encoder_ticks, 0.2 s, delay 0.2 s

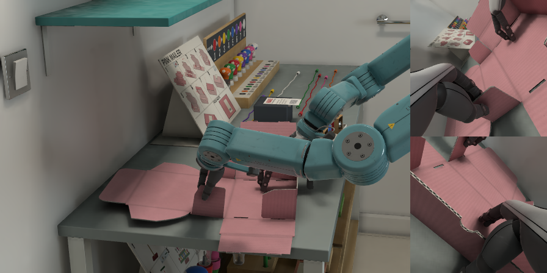R joints 55 21 -76 104 19 -86 73, 460 -37 20, -6 -1 -100, 100 5 -6, 96, tips 16 -8 123, 21 106 124, 4 106 125. L joints 57 21 -37 56 82 -62 -77, 627 137 64, 28 -16 -95, -16 96 -21, 0, tips 14 -40 124, 21 -52 124, 3 -55 126. Torso joints 322. Base. Camera 331 1531 653, 20 -93 -30, -98 -20 -3
2669,2283,1179,3233,2266,1065,2877,96,16,-8,123,21,106,124,4,106,125,2693,2282,1626,2689,2977,1338,1169,0,14,-40,124,21,-52,124,3,-55,126,322,0,0,2048

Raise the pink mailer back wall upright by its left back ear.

2665,2281,1181,3211,2295,1078,2862,95,15,-8,123,22,106,125,6,102,127,2614,2359,1598,2927,2871,1397,1268,1,17,-55,119,20,-45,121,4,-48,123,322,0,0,2048
